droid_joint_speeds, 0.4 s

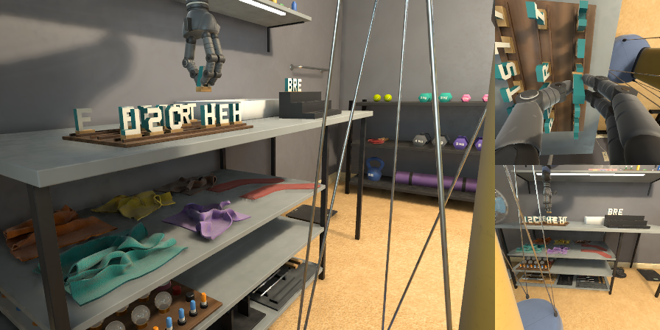R joints 86 20 -110 110 -72 -8 -5, 600 4 954, -5 -1 -100, -100 -7 5, 11, tips 0 -18 176, 15 16 178, -15 15 178. Torso joints 902. Base. Camera -118 645 906, 64 -74 -21, -76 -65 -2

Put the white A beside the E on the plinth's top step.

[0.12, 0.48, -0.06, 0.14, 0.02, 0.05, -0.38, 1.00, 0.000, 0.000, 0.000, 0.000, 0.000, 0.000, 0.000, 0.000, 0.000, -0.007, 0.000, 0.000, 0.000]
